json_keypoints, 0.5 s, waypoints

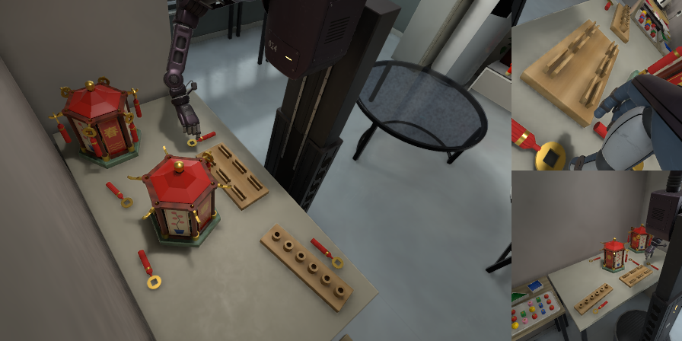R 253 -242 81, 3 3 -100, -1 100 3, 32, tips 13 9 105, 13 70 105, 5 37 62, -8 34 55, -18 33 50. Base. Camera 632 480 910, -45 -43 -78, -79 60 12
{"arm": {"points": [250.0, -245.5, 200.8, 253.3, -267.8, 80.1, 252.9, -216.0, 81.6], "thumb": [12.6, 8.7, 104.8], "index": [12.9, 69.7, 105.0], "middle": [4.9, 36.5, 62.3], "ring": [-8.4, 34.0, 55.5], "little": [-17.7, 33.2, 49.6]}, "base": [0.0, 0.0, 0.000]}

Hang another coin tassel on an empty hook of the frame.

{"arm": {"points": [249.2, -256.5, 167.3, 249.0, -282.1, 47.3, 249.1, -230.2, 47.4], "thumb": [12.6, 9.0, 104.8], "middle": [4.9, 36.6, 61.7], "ring": [-8.5, 34.0, 55.6], "little": [-18.3, 33.3, 48.9]}, "base": [0.0, 0.1, 0.000]}
